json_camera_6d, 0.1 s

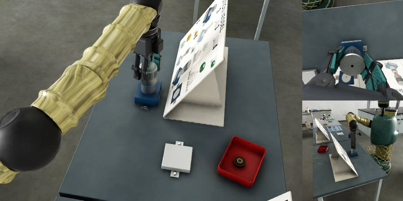R -13 -96 1040, 0 69 72, 54 -61 58, 56. Base. Camera 794, 0 -70 -72
{"arm": {"position": [-0.013, -0.096, 1.040], "rotation": [-0.844, -0.388, 0.370, 0.537, -0.610, 0.583], "gripper": 0.056}, "base": [0.000, 0.000, 0.000]}

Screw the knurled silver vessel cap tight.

{"arm": {"position": [-0.014, -0.094, 1.039], "rotation": [-0.516, -0.615, 0.597, 0.857, -0.368, 0.362], "gripper": 0.045}, "base": [0.000, 0.000, 0.000]}
